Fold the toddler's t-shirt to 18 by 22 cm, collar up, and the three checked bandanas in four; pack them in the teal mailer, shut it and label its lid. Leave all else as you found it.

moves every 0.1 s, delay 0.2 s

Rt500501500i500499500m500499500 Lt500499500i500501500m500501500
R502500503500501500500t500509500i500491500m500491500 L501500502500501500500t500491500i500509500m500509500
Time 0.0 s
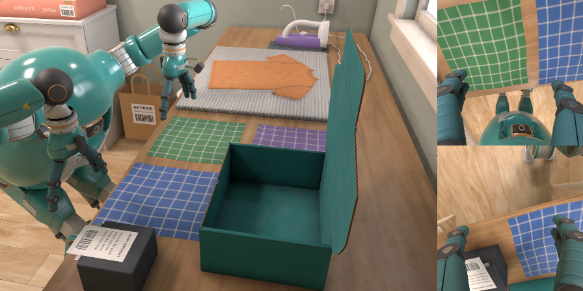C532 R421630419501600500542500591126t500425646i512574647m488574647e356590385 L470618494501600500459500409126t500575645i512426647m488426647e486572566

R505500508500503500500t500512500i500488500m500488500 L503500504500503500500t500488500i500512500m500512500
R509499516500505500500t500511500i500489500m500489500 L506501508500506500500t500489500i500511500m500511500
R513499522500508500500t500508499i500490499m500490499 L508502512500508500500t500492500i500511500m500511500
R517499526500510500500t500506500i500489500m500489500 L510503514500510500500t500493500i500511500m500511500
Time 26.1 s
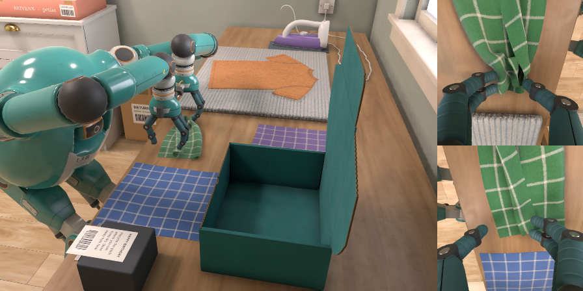C532 R461645492501600500598499478061t500457645i512536646m488535646e430580424 L472647537501600500402501522039t500529645i512472646m488472647e486610607

R499489496t500504500i500499500m500499500 L502487507e493485509
R499490496t500507499i500492499m500492499 L502489507
R499493496t500503500i500498500m500498500 L502492507
R500496497t500508498i500495499m500495499 L502494505
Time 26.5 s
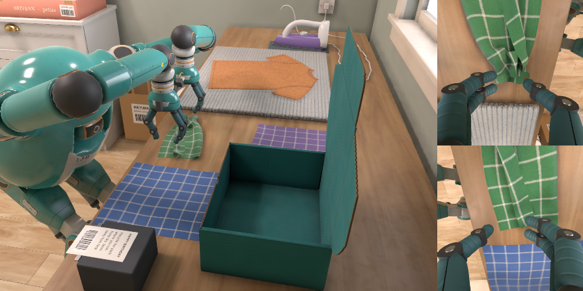C532 R461639491501600500598499478047t500466646i512530647m488529646e429577423 L472641540501600500402501522040t500529645i512472646m488472647e484603611

R500498499t500518495i500488497m500488497
Rt500502500i500499500m500499500 L501499501
Rt500496502i500504501m500505501
Rm500508502 L500500500
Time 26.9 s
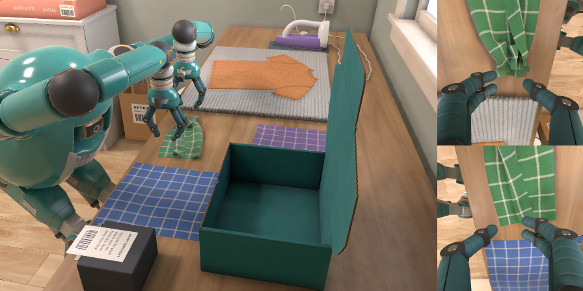C532 R461638490501600500598499478025t500479643i512521645m488520645e428577422 L473639541501600500402501522040t500529645i512472646m488472647e483603612

Rt500502501i500497501m500498501
R499502500500499499500i500496500m500496500
R498504500500498499500
R497506500500496500500t500504500i500495500m500496500
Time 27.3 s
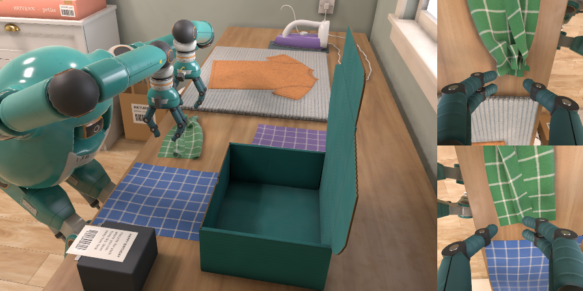C532 R461638490501600500598499478034t500474645i512525647m488525646e428577422 L473639541501600500402501522040t500529645i512472646m488472647e483603612

R496508500500495500500t500504500m500496500
R496510500500494500500t500504500i500496500m500496500
R497511500500494499500m500498500
R497511500500493499500t500510497i500493498m500493498
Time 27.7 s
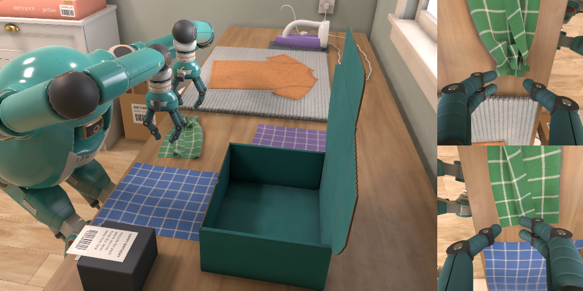C532 R459641490502600500599498484023t500479645i512519646m488520646e429579421 L473639541501600500402501522040t500529645i512472646m488472647e483603612

R498511500500494500500t500503500i500498500m500498500
R499511500500497500500t500508497i500494498m500494498
R499511500t500496502i500502501m500502501
R500510500
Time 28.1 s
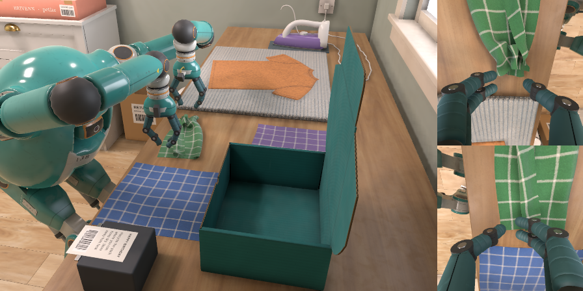C532 R459646490502600500600498493013t500485644i512515646m488516645e429582421 L473639541501600500402501522040t500529645i512472646m488472647e483603612

R500510500
R500508500
R500505500
R500503500i500501500
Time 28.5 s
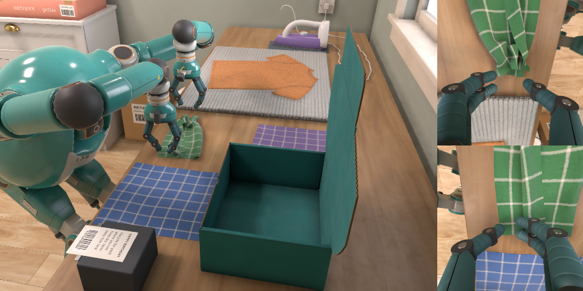C532 R458650490503600500600497493017t500482646i512516646m488517646e430584420 L473639541501600500402501522040t500529645i512472646m488472647e483603612

R500501500
Rt500499500
hold
Rt500504500i500496500m500497500
R501501500t500505500m500496500
R502501500i500496500
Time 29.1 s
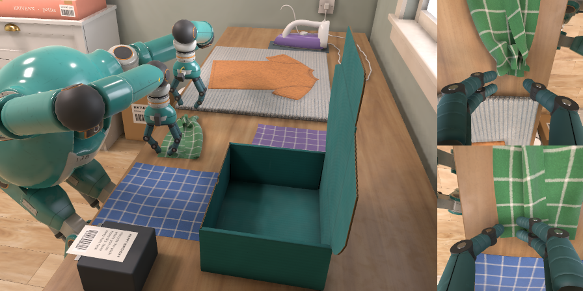C532 R458651490502600500600498493017t500482645i512517646m488517646e430584420 L473639541501600500402501522040t500529645i512472646m488472647e483603612

R503501500t500505500i500495500m500496500
Rt500505500m500496500
R502501499t500505500i500495500m500496500
R503501499t500505500i500495500m500496500
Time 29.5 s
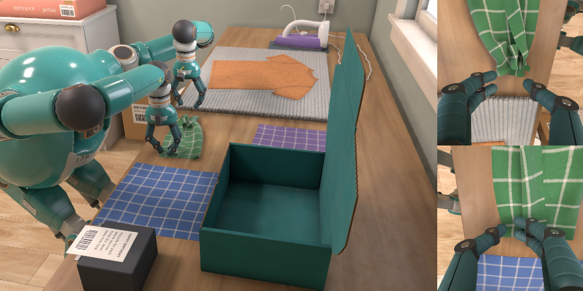C532 R459651490502600500600498493006t500488646i512511646m488512646e431584421 L473639541501600500402501522040t500529645i512472646m488472647e483603612

R503501499t500505500i500495500m500496500
R502501500t500505500i500495500m500496500
R502501500t500505500i500495500m500495500
Rt500506500i500494500m500495500
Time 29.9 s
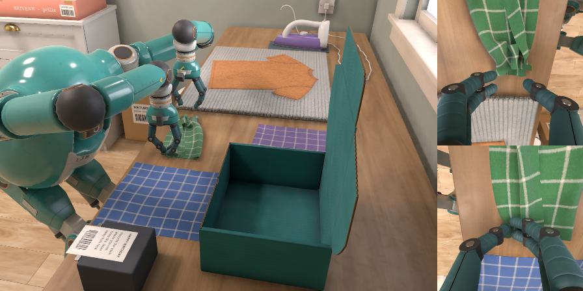C532 R460651490503600500600497493000t500493646i512507647m488508647e431584421 L473639541501600500402501522040t500529645i512472646m488472647e483603612

Rt500501499i500494499m500494499
Rm500493499
Rt500509496i500494497m500493497
Rt500522489i500486493m500486493
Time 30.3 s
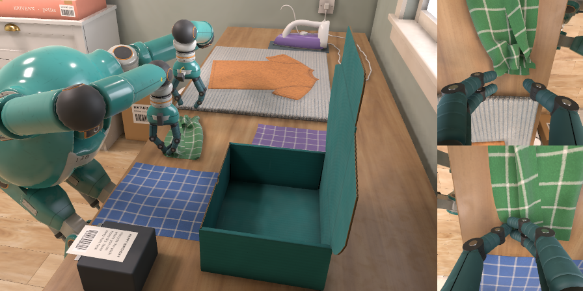C532 R461651490503600500600497493000t500493647i512503647m488506647e431584421 L473639541501600500402501522040t500529645i512472646m488472647e483603612

Rt500532481i500479488m500478487
Rt500532478i500479487m500475485
Rm500474485
hold
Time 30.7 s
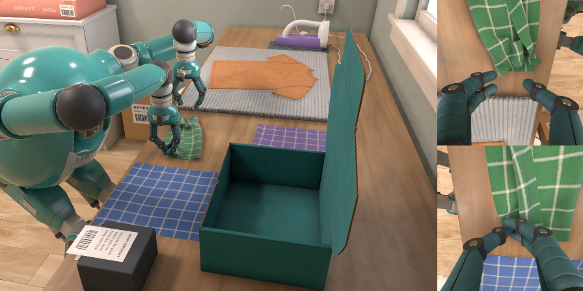C532 R460651490503600500600497493000t500496646i512498645m488507647e431584421 L473639541501600500402501522040t500529645i512472646m488472647e483603612

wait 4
L498502497t500495500i500504500m500505500
L496504495
L495506492t500495500i500504500m500505500
L494508490t500497500i500504500m500504500
L493510489i500502500
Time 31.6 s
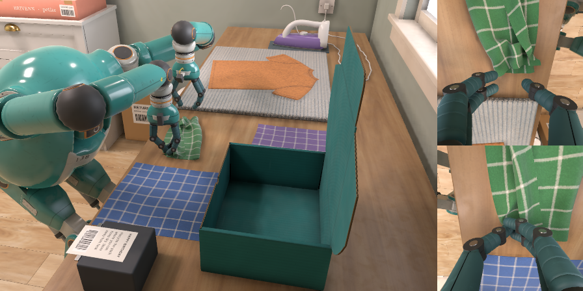C532 R460651490503600500600497493000t500496645i512498645m488507647e431584421 L472640540501600500402501522032t500525645i512475646m488476647e484604610

L494512491500500501500t500491497i500506498m500507498
L496513494t500498500i500501500m500502500
L498514497t500494498i500505499m500505498
L499514499t500504502i500499501m500497501
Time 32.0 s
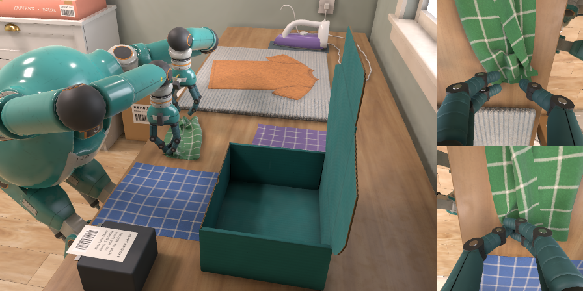C532 R460651490503600500600497493000t500496645i512498645m488507647e431584421 L469645536500600500402500522022t500519644i512479645m488481646e487607605

L500513500
L500511500
L501508500
hold
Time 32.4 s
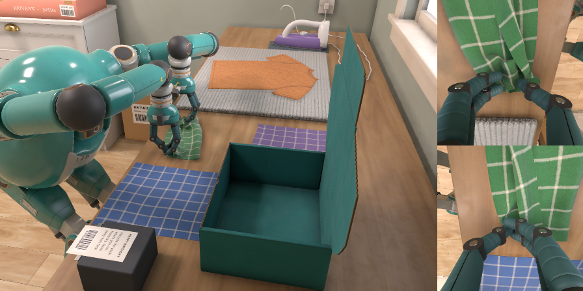C532 R460651490503600500600497493000t500496645i512498645m488507647e431584421 L469650535500600500402500522024t500521646i512479646m488480646e487610606

hold
L500500500
hold
Lt500495500i500503501m500504500
Lt500494500i500504501m500505500
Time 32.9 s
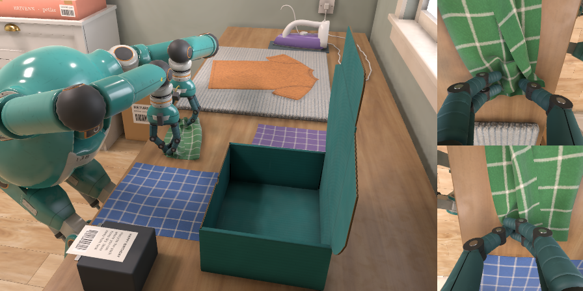C532 R460651490503600500600497493000t500496645i512498645m488507647e431584421 L469652535500600500402500522026t500522646i512479646m488479647e487610606

Lt500494500i500505500m500505500
Lt500494500i500506500m500505500
Lt500494500i500506500m500505500
Lt500494500i500506500m500505500
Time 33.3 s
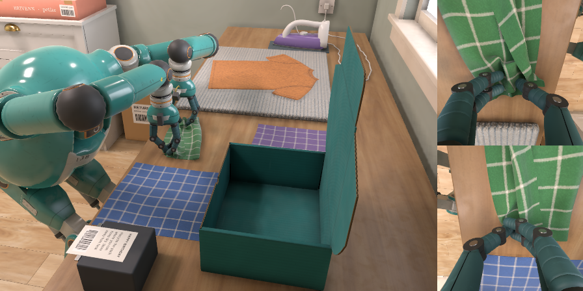C532 R460651490503600500600497493000t500496645i512498645m488507647e431584421 L469652535500600500402500522014t500515646i512484647m488484647e487610606

Lt500494500i500506500m500505500
Lt500494500i500506500m500505500
Lt500494500i500506500m500506500
Lt500494499i500506499m500506499
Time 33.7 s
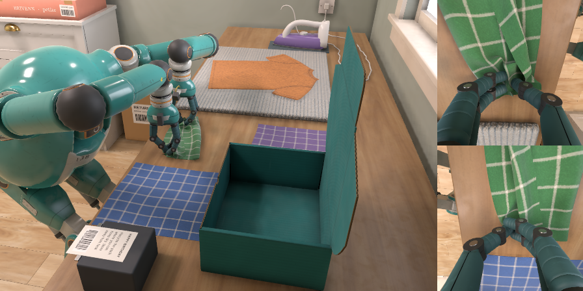C532 R460651490503600500600497493000t500496645i512498645m488507647e431584421 L469652535500600500402500522001t500508646i512490647m488490647e487610606

Lt500494499i500507499m500506499
Lt500497499i500507499m500507499
Li500505499
Li500503499m500508499
Lt500484493i500512495m500510495
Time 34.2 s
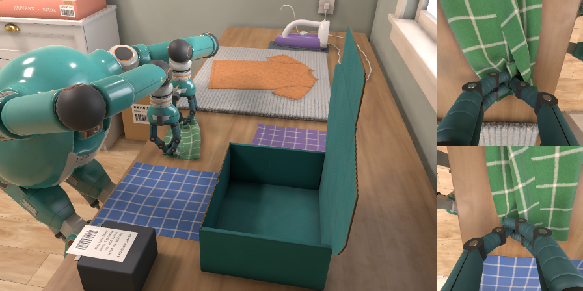C532 R460651490503600500600497493000t500496645i512498645m488507647e431584421 L469652535500600500402500522000t500507647i512493648m488493648e487610606

Lt500473484i500521489m500519489
Lt500466477i500528484m500526484
Li500527484
Lm500525485
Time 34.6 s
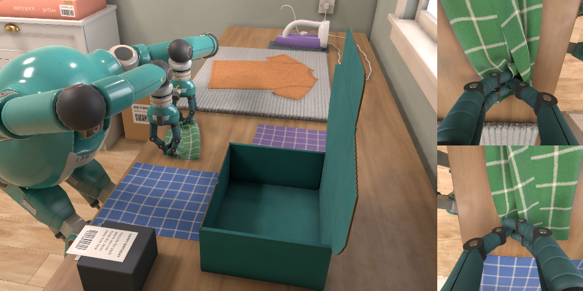C532 R460651490503600500600497493000t500496645i512498645m488507647e431584421 L469652535500600500402500522000t500505646i512495648m488494647e487610606

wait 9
L501496500
L503490500e500494499
Re500498501 L505485499e501489499
L507481499e500490498
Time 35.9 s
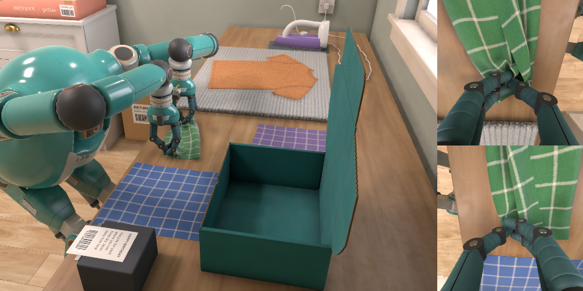C532 R460651490503600500600497493000t500496645i512498645m488507647e431585421 L469650535500600500402500522000t500505646i512495647m488495647e487609606

L511479500
Re500501500 L514480499e499490499
L517481499e498486501
Re501502500 L520482499e496486501
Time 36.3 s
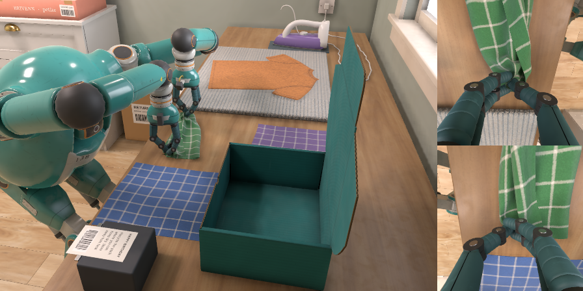C532 R460651490503600500600497493000t500496645i512498645m488507647e431583421 L474641535500600500402500522000t500505646i512495647m488495647e487605606

L523484500e496485502
L525489500
Rt500529480i500482488 L525493499
L525498498e501499498
